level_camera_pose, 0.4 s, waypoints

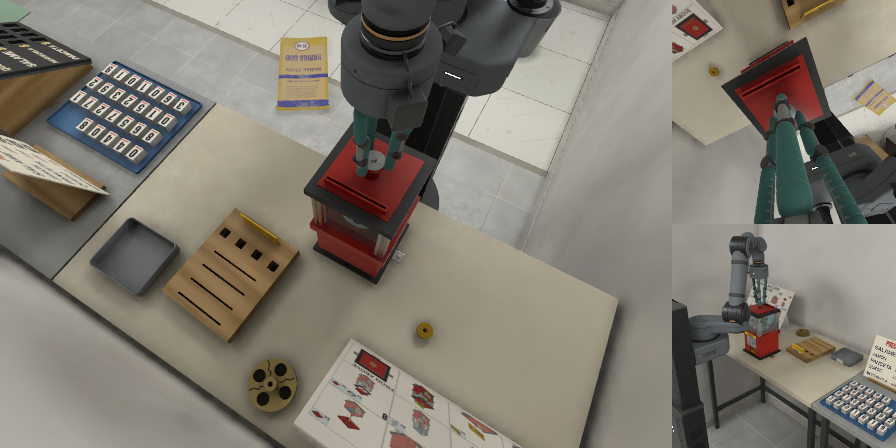R 52 443 308, 0 100 -1, -96 0 26, 33. Base. Camera 754, -1 91 41, 100 1 0
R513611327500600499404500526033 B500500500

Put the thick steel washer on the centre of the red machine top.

R513613327500600499404500526000
